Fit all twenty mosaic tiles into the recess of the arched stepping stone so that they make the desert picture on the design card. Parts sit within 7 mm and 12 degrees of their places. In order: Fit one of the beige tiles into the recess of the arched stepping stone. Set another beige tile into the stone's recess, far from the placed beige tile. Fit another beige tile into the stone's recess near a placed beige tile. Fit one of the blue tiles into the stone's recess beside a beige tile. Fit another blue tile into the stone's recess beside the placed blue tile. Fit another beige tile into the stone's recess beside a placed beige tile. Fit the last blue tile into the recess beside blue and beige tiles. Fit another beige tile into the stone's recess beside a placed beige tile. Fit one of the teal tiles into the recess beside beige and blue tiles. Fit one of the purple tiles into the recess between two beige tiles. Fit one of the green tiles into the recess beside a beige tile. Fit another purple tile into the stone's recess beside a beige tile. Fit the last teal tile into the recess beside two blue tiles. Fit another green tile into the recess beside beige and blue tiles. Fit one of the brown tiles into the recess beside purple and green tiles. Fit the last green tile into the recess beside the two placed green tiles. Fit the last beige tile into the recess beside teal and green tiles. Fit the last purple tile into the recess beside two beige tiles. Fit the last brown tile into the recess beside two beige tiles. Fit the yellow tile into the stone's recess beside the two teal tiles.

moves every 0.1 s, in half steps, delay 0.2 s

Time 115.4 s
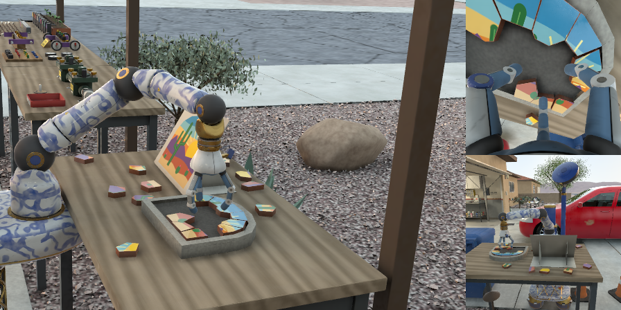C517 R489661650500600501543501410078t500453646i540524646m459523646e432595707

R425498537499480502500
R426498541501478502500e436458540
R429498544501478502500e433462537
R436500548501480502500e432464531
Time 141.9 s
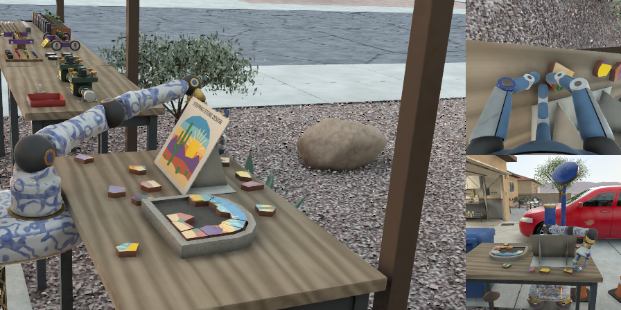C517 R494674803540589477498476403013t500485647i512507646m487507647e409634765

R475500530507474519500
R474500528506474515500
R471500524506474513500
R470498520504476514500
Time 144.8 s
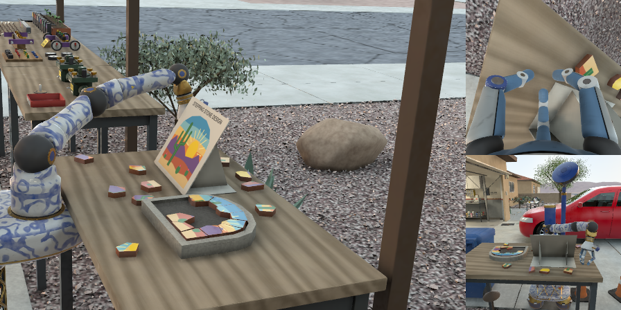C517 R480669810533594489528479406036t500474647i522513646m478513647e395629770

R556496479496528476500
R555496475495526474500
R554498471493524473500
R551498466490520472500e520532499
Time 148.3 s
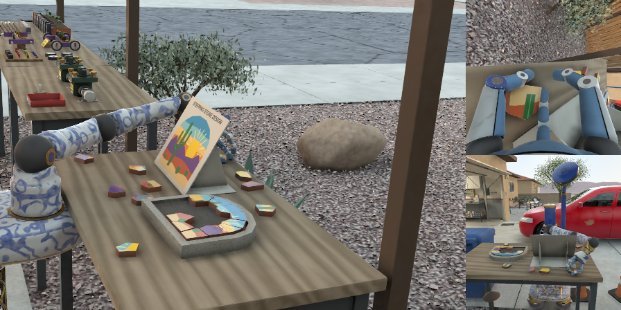C517 R505674795566562457479460411036t500474647i522513646m478513647e402649770

R479500537500494500500
R475500536502494499500m499499499
R472500533502492499500
R469500529500490500500
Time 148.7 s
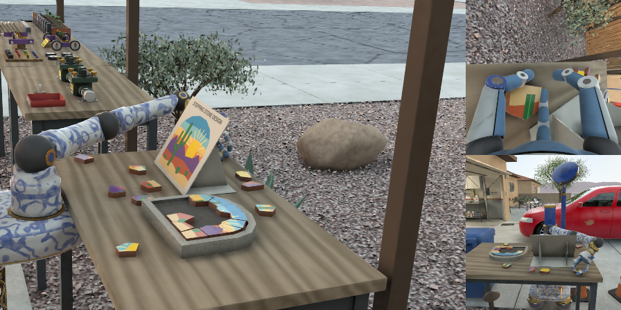C517 R500674803567561459482460410036t500474647i522513646m478513647e402647770

R465500524500490500500
R462500521500490500500
R461500517500490500500t500501500
R458498513500490500500
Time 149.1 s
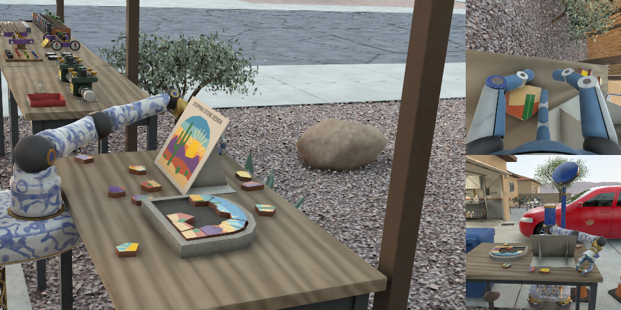C517 R494674809570562464488461409036t500474647i522513646m477513646e393649774

R459498509500490500500m500499501
R462500506500490500500e447518510
R468500505498492501500m501500500e460522505
R476500504498494501500t500499500m501500500e469512502
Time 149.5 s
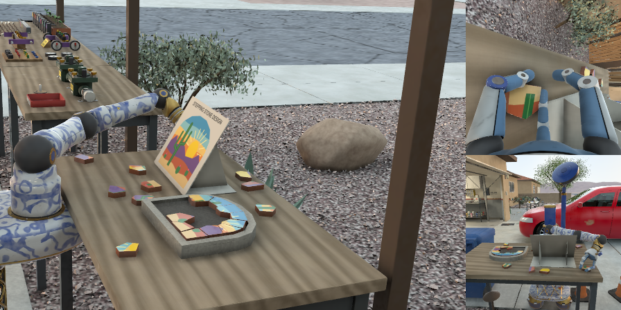C517 R485674811573562470495461408036t500475647i522513646m477513647e380651776

R484500502500496500500t500499500
R490500501
R494500502
hold
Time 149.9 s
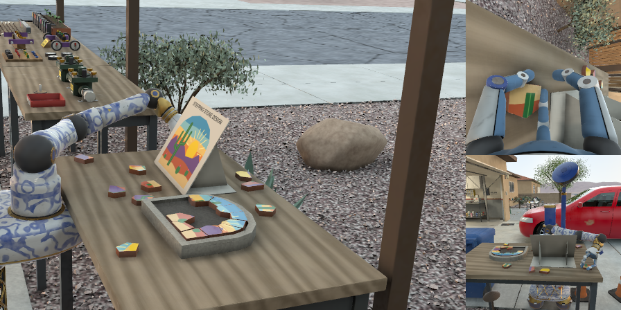C517 R481674812574562473499461408036t500474647i522513646m478513647e375653777

hold
hold
R500498500t500493500i505503500m495503500
R500492500t500486500i510506500m490506500
R501480498t500479499i514508500m486508500
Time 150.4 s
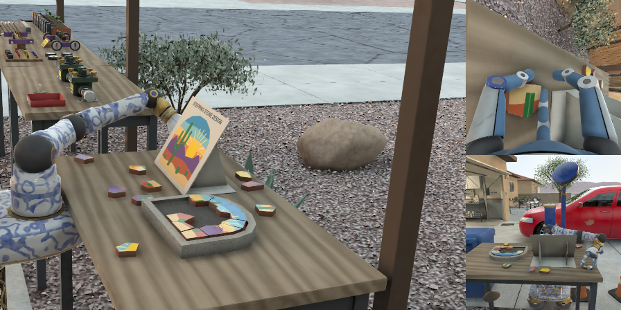C517 R480674812574562472499461408038t500473647i523513646m477513647e375653777

R503470497t500482500i516509501m485509500
R503470497498498501500t500490500i511506500m489506500
R504476499497496503500t500497501
R502484499492492508500
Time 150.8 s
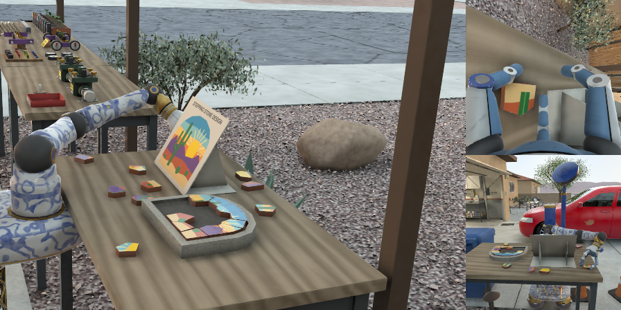C517 R481669812574562473499460408077t500451646i539523647m461523647e375650777

R500488500489488511500t500501500
R498492501485484514500
R496492501484480517500
R496492501482476519500
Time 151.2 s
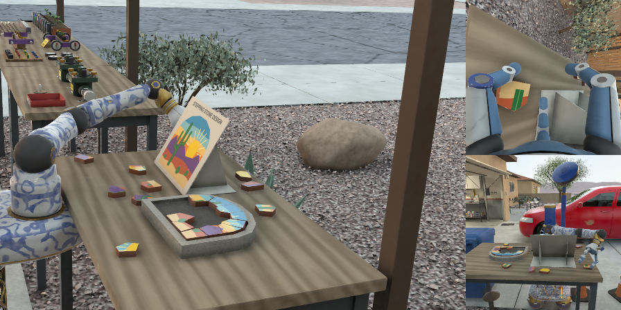C517 R481667812571565474510454412080t500451647i541524647m459524647e377646777

R496494501481474522500
R496494501479474522500
R496494501481474522500e515480496
R496494499481472522500
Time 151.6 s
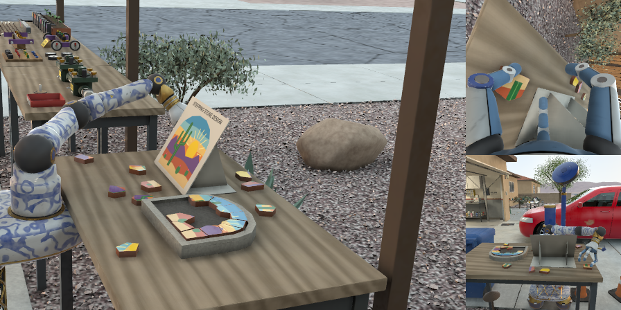C517 R480666813566572477532445423080t500452647i541524647m459524647e378640776

R496494501483472521500
R496496501483470521500
R496496501483470521500
R496496501485470521500
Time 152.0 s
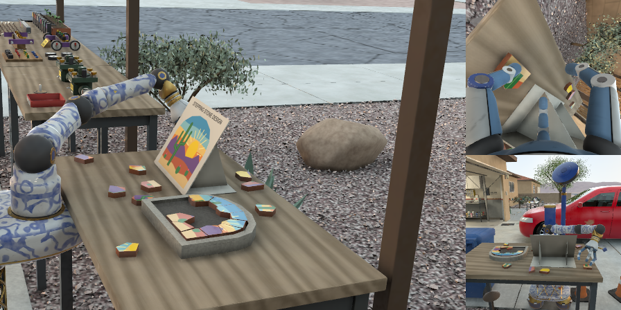C517 R479665813559578480555442440080t500452647i541524647m459524647e381635775

R496496501485470521500
R496498499487470520500
R496498501487468520500
R496498501486468518500
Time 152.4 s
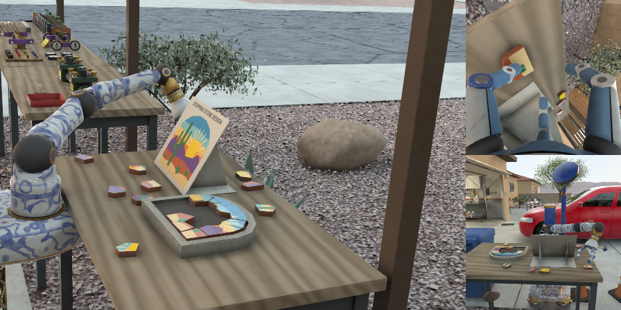C517 R477664813550585483577447464080t500452647i541524647m459524647e384630774

R496498501488468518500
R496498501488466518500e517490493
R498496499488466518500
R496500501491466519500
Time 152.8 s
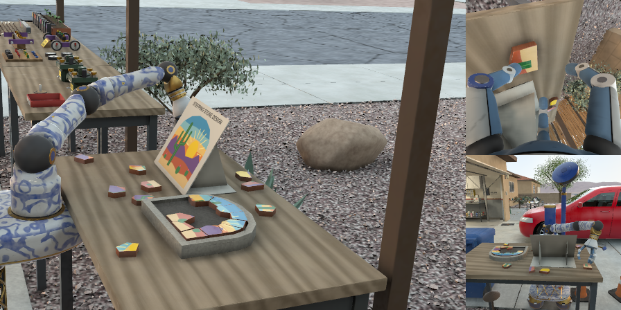C517 R476664814544589486588454486080t500452647i541524647m459524647e388627772

R496500501493466519500
R496500501492466517500
R496500501492466517500
R496500501492464517500
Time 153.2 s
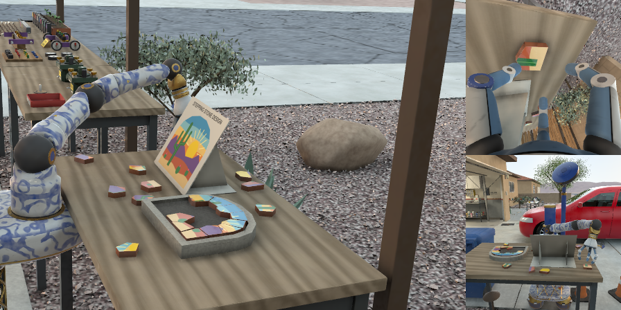C517 R475664814536593490593466512080t500452647i541524647m459524647e392624770

R498500499494464516500
R496500501496464516500
R496500501496464516500
R496500501495464514500
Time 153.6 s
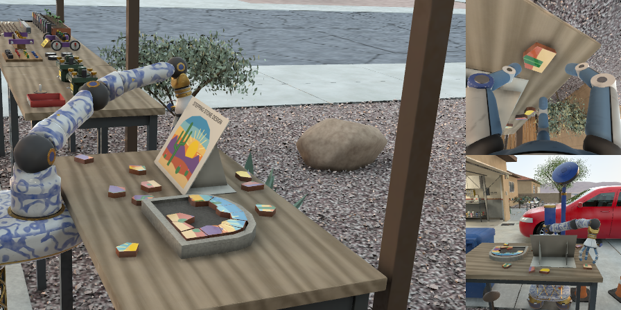C517 R474664815527596494590477537080t500452647i542524647m459524647e396622768

R496500501497464513500
R496502501498464515500
R496502499498462515500e524502489
R496502501499462513500
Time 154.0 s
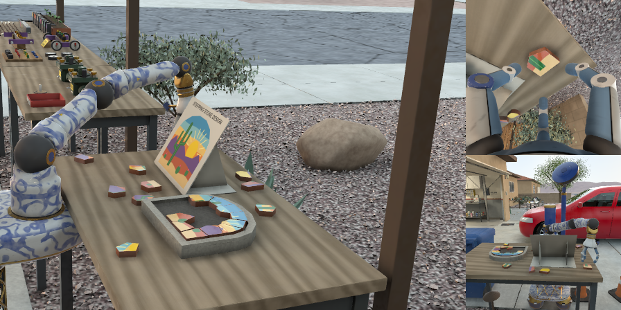C517 R473664815518598497579487561080t500452647i542524647m459524647e401620765

R496502501501464512500
R498500501501468512500
R498500501503470510500
R498500501502476508500
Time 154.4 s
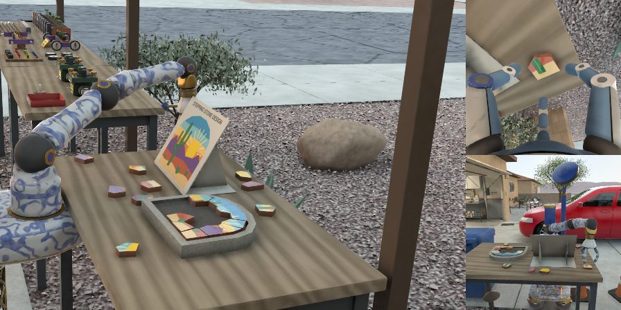C517 R472665815510600501561493579080t500452647i542524647m458524647e406620763

R496500501502484506500
R500502500501490504500
R500500500
R499500498500498500500
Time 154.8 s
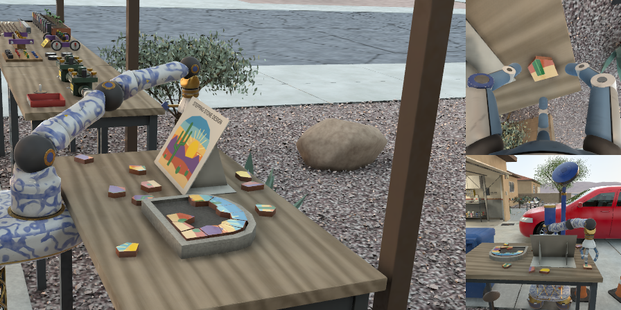C517 R471665815505600503550494587080t500452647i542524647m458524647e408620762

hold
hold
R500498500
hold
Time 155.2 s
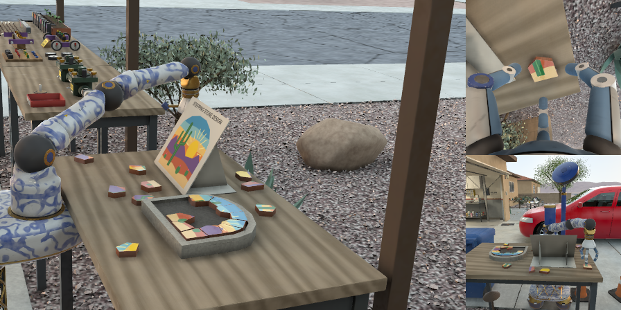C517 R471665815505600503549494587080t500452647i542524647m458524647e408620762

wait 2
R500510500500498500500t500505500i496498500m504498500
R500522500
R500534500501498502500t500505500i496498500m504498500
R501538498501496502500t500505500i496497500m505497500
R501536498t500505500i496497500m505497500
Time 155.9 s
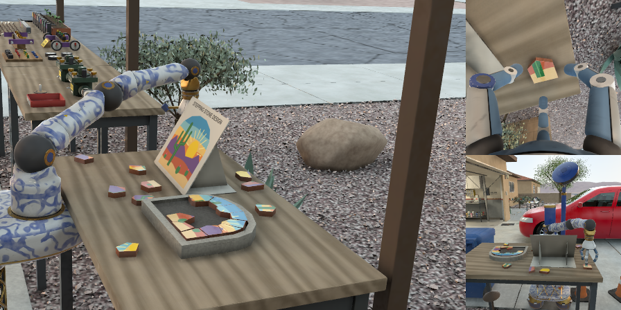C517 R471668815505600503548495588073t500456647i539522647m461522647e406621763

R499530498498498501500t500505500i496497500m505497500
R500520500t500505500i496498500m505497500
R500510500t500505500i495498500m505497500
Rt500505500i495498500m505497500e497506503
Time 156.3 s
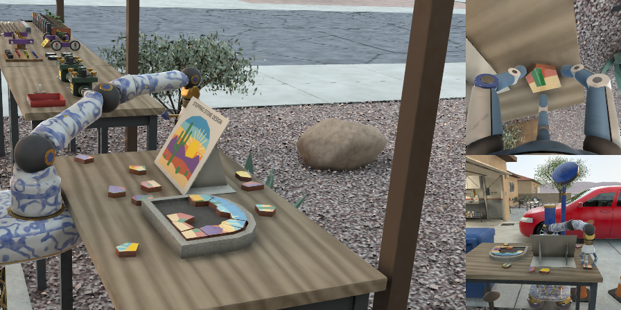C517 R471675815504600503546495589062t500462647i534519647m467519647e405623764

Rt500505500i496498500m505497500
Rt500501500i496497500m501500500
Rt500502499i499499499m503498499
Rt500509497i491494497m511493496
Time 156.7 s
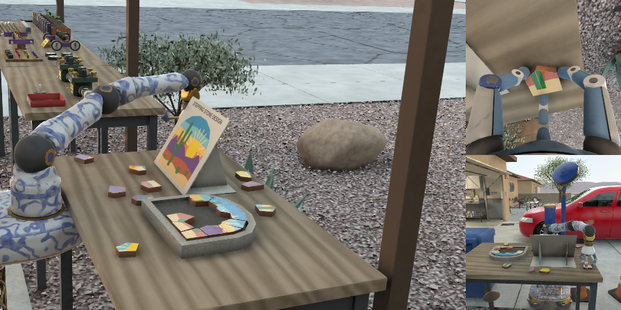C517 R471676815504600503546495589052t500466647i530518647m471517647e405624765

Rt500516495i483490493m519488492
Rt500519493i477487490m523486489
Ri478488491
Rm522486490
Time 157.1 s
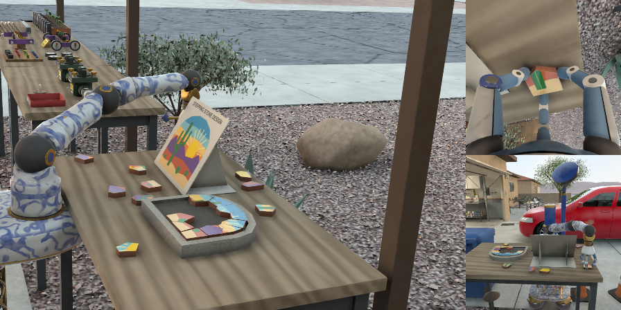C517 R471676815504600503546495589049t500467646i528516646m472517646e405624765

R500496500
R499490498m522485490
R499478496
R497462497
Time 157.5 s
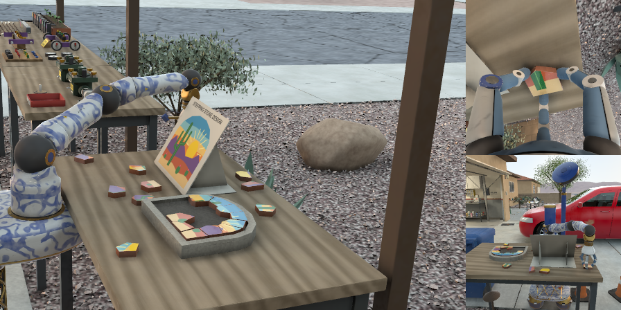C517 R471675815504600503546496589049t500468646i528516646m472517646e405624765

R488446495500502500500
R479436491501506502500
R464442491500512500500
R454458490500518500500e441470512
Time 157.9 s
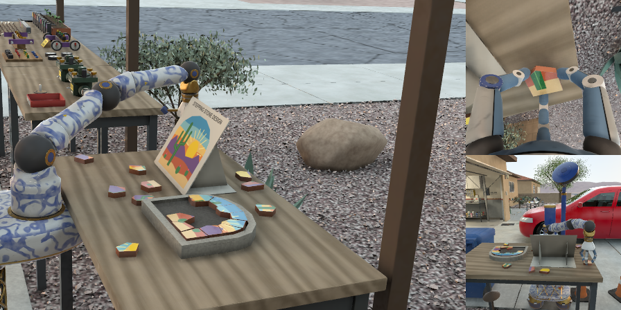C517 R469665814504600503548495588049t500467646i528516646m472517646e404618763

R442478491500522500500e424474518
R437490490499524502500e424482517
R431498490499526502500i479489491m521484490
R424498487498530501500
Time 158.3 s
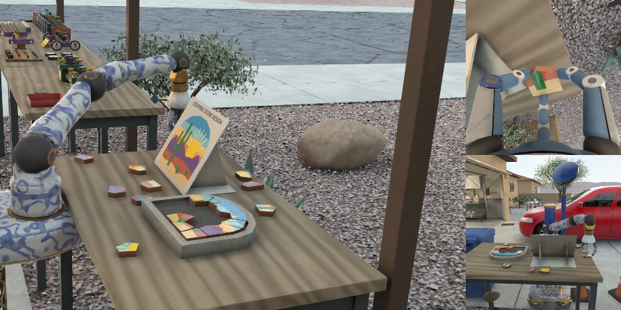C517 R458660812504600503560495580049t500467646i528516646m472517646e389613766

R415498486498532501500
R408500488498534501500e403490501
R403498487498538501500e402494498
R401498485496540501500e405496493
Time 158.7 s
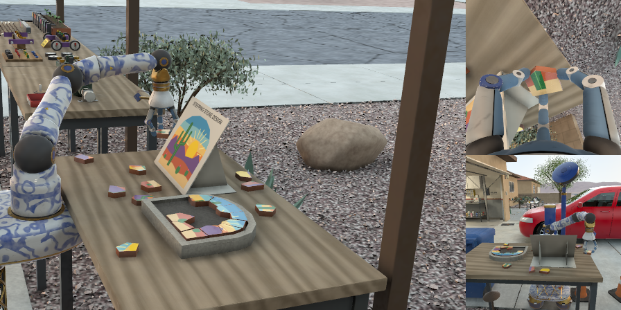C517 R438660809504600502579496561049t500467646i527516646m472516646e369609767

R400498484496540501500e410498487
R404500482498540501500e412502482
R415500477498538501500e420504480
R431498469498538501500e433504481
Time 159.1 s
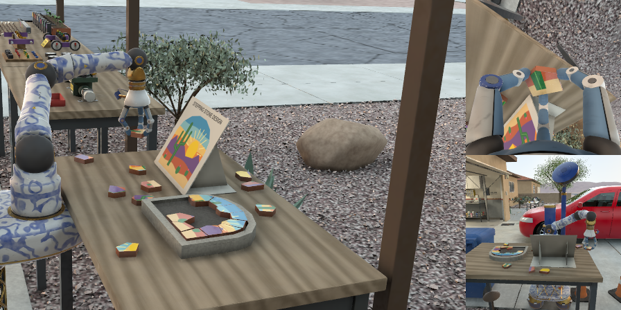C517 R420660806504600500592497539049t500467646i527516646m472516646e349608764

R453498457496540501500
R471500446496540501500
R494500433498538499500
R514498422498538499500e484504494
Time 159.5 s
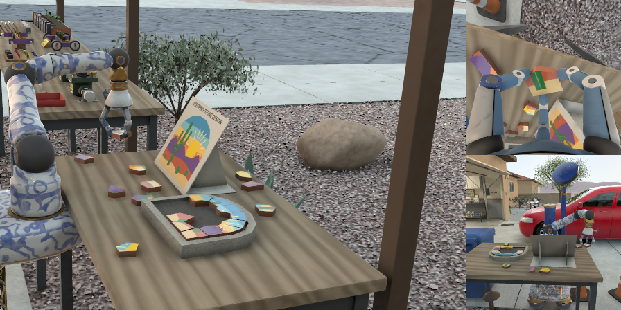C517 R409660797503600497599497511049t500467646i527516646m472516646e337609760

R530498411498540499500e498504501
R537500407498540499500e509500504
R540500404498538499500e517498508
R542498404496538499500e523498510
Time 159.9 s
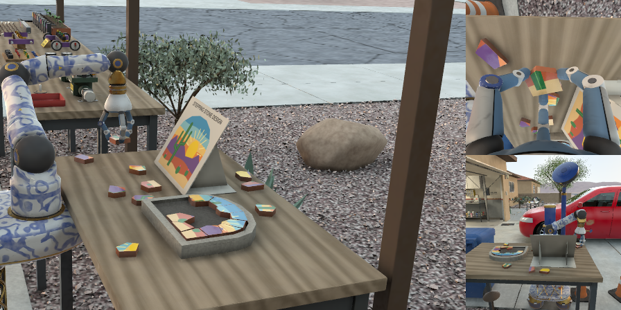C517 R414660779503600496598496483049t500467646i527516646m472516646e335609759

R542498404496540499500e530498512
R542498404497540497500i480488491m521484490e535498513
R543498406497538497500e541496514
R543500406497538497500e547496514
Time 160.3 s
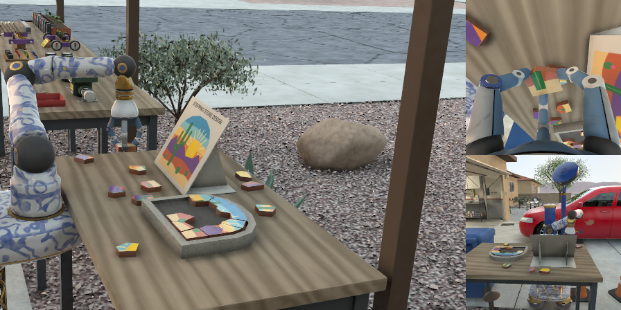C517 R423660759503600494590495456049t500467646i527516646m472516646e341608761

R543500406497540497500e556496514
R542498404497540497500e562496514
R543498406497538497500
R543498406495538497500
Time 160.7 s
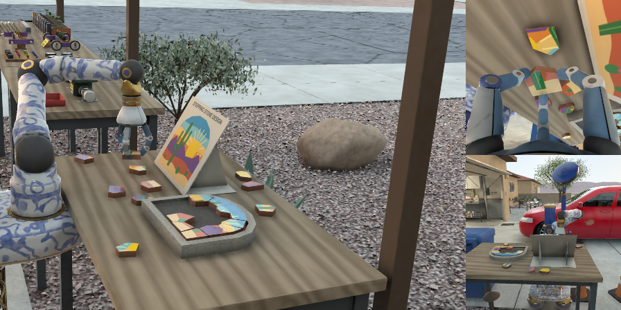C517 R432660739503600493573493432049t500467646i527516646m472516646e352606764

R542498404495538497500
R542498404496540495500
R542498404496540495500e588496497
R544498403496538495500e593498491
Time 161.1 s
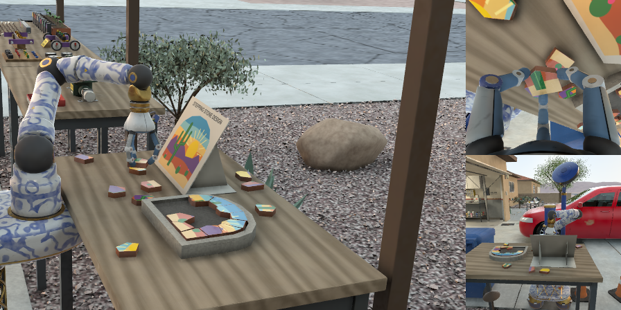C517 R440660720502600490551491415049t500467646i527516646m472516646e368604764

R545500405496538495500e593496485
R542498404496538495500i481488492e593494477
R542498404496538495500e592496471
R541500406496538495500e590498465
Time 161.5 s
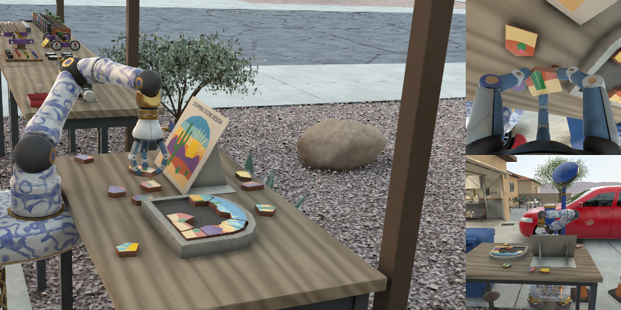C517 R449659700502599488525488404049t500467646i527516646m472516646e387602761

R541498408496538495500e588500459
R541498408496538493500e585502454
R541498408496536493500e581506449
R540498410496536495500e578508446
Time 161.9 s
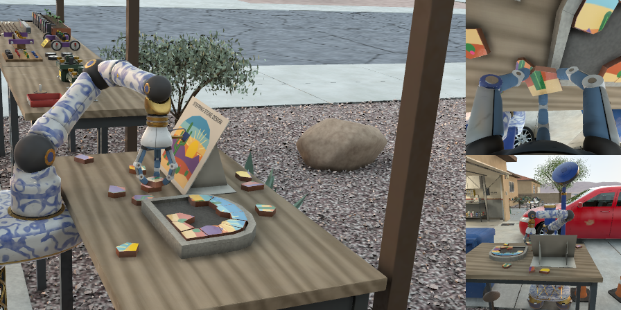C517 R458660680502599486497486401049t500467646i527516646m472516646e406602752

R536500418498532494500e571508448
R532502427498528494500
R524506444496522495500
R518512460497516497500
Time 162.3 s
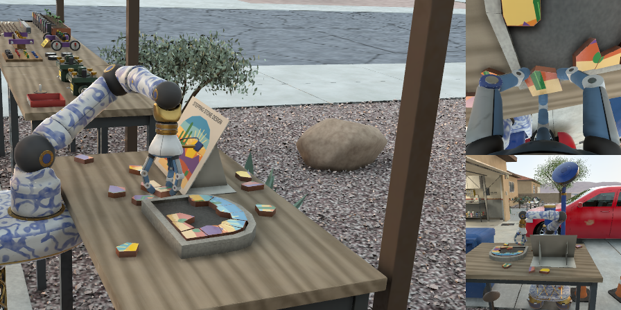C517 R465660663502599485473486405049t500467646i527516646m472516646e421603741

R509510479
R504506493499504498500
R502502499
hold
